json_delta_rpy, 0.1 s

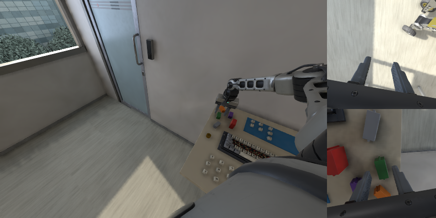R 396 -573 43, 0 0 -100, 78 62 0, 44. L 299 380 259, 0 0 -100, -94 -35 0, 44. Base. Head -25 45. Camera 114 -34 557, 64 -30 -71, -42 -91 0

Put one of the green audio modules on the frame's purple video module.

{"right": {"position": {"x": -0.3, "y": -0.2, "z": -7.3}}}
